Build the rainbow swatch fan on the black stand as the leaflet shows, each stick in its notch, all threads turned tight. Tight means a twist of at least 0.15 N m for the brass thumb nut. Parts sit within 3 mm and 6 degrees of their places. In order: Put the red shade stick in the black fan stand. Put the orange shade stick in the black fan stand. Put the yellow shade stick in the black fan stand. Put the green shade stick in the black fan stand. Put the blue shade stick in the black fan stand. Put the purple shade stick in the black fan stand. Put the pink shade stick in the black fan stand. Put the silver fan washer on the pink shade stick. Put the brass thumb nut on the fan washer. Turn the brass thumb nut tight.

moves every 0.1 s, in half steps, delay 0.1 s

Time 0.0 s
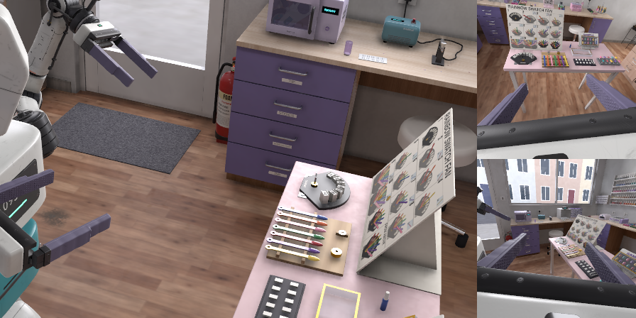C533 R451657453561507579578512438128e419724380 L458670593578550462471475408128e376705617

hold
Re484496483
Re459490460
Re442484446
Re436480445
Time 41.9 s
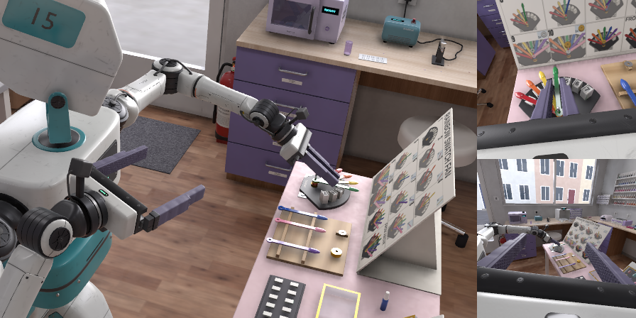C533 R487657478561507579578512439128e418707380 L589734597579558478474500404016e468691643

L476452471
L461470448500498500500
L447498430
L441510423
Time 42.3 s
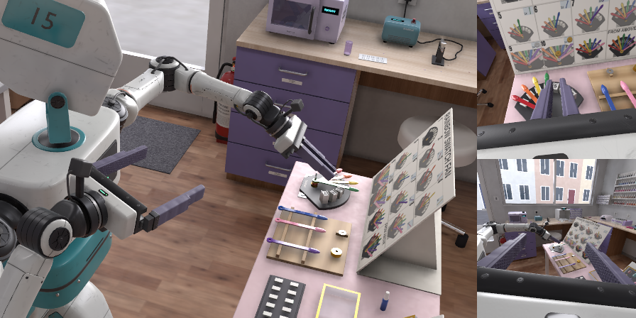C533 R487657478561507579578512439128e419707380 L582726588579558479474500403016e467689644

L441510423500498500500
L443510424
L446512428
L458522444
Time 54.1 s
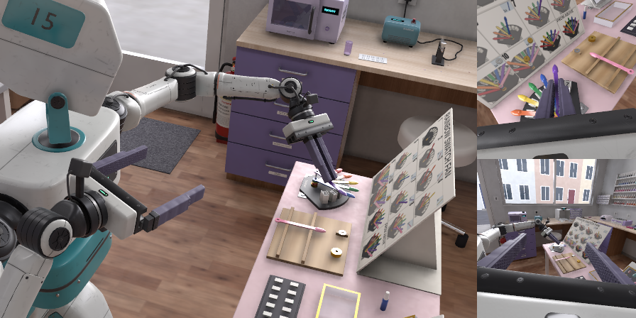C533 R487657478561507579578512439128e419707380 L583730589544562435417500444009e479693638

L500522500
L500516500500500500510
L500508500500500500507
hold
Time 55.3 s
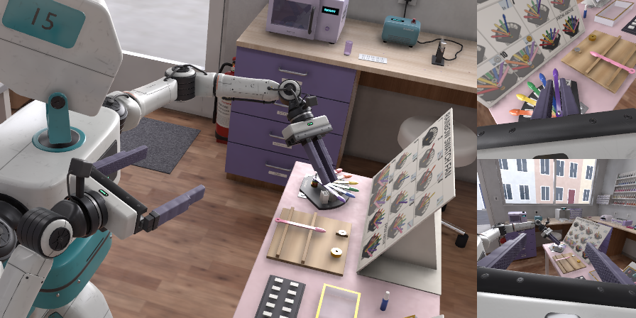C533 R487657478561507579578512439128e419707380 L583730588546562436419500442016e478693638

L470482446501470503500
L465500439501466503500
L463508434501464503500
L461508433501464503500
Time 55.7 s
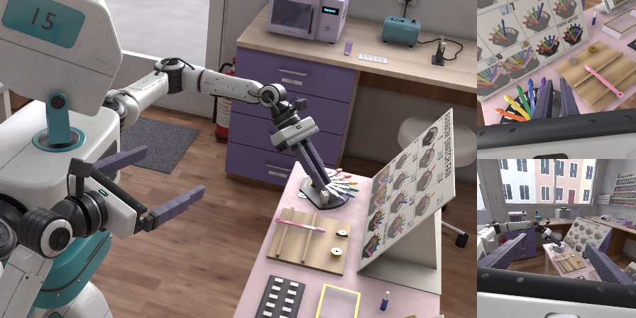C533 R487657478561507579578512439128e419707380 L577727576558564449434500425016e470690642

L461508433500464504500
L463508434500462504500
L464506436501462503500
L466506442501464503500
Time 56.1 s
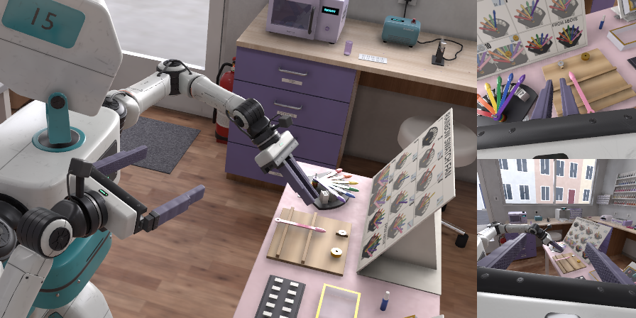C533 R487657478561507579578512439128e419707380 L568729561568566467457499410016e472690641

L471516453501470503500e559508464
L480524464501478503500
L490524480500488500500
L495524493
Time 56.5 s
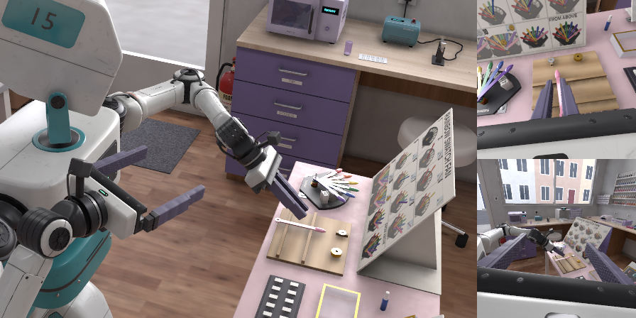C533 R487657478561507579578512439128e418707380 L562732552572567482475500403016e484693634

hold
hold
L502500501
hold
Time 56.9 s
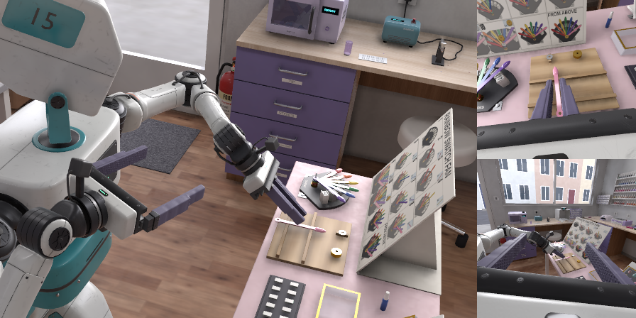C533 R487657478561507579578512439128e418707380 L562735552572567482476500403016e485694633

hold
hold
L500508500
L498516499
L497518501
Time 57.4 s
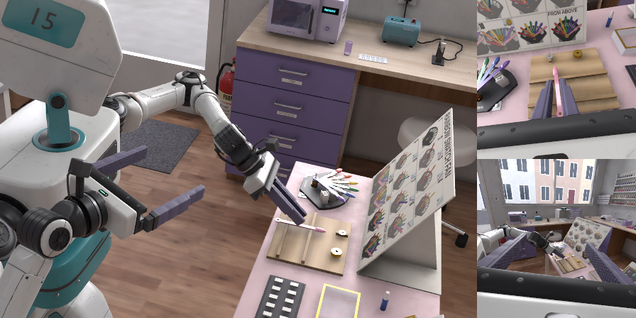C533 R487657478561507579578512439128e418707380 L562736552572567482476500403016e485694633

L500514500
hold
L500502500
L500500500500500500484
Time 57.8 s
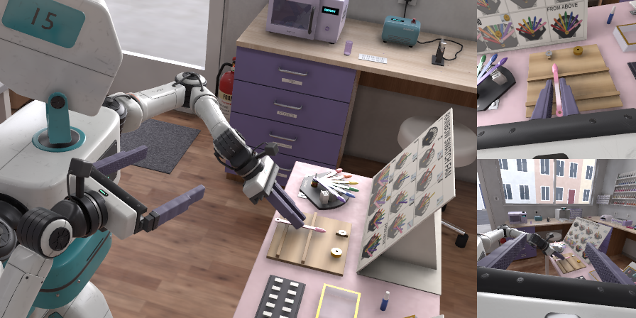C533 R487657478561507579578512439128e418707380 L562738552572567482476500403016e485695633

hold
L500500500
hold
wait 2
L500484500
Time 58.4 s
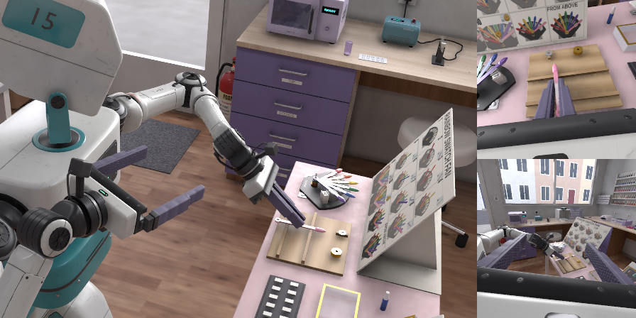C533 R487657478561507579578512439128e419707380 L562738552572567482476500403009e485695633

L501466503500502500500
L505448509500508500500
L511444519500516500500
L517462526501526503500
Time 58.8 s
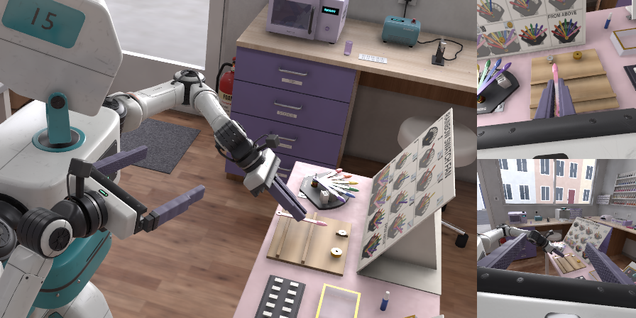C533 R487657478561507579578512439128e418707380 L562732553572567480474500404009e484693634

L519488534499532502500
L520500536498536499500
L519500538501536498500
L519498538501534498500
